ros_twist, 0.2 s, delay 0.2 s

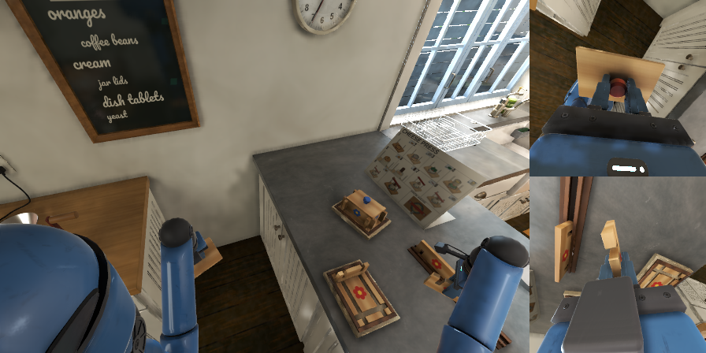R 564 -387 134, 1 0 -100, -97 26 -1, 15. L 361 378 144, 20 11 -97, 85 -51 11, 29. Base. Head 22 42. Camera 108 32 833, 69 28 -67, 37 -93 0

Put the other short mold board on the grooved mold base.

right_twist: {linear: {x: -0.090, y: 0.209, z: 0.000}, angular: {x: -0.11, y: -0.22, z: 0.97}}
right_gripper: {position: 0.000}
left_twist: {linear: {x: 0.000, y: 0.000, z: 0.000}, angular: {x: 0.00, y: 0.00, z: 0.00}}
left_gripper: {position: 0.000}
cmd_vel: {linear: {x: 0.000, y: 0.000}, angular: {z: 0.00}}
head: {pan: 0.00, tilt: 0.00}
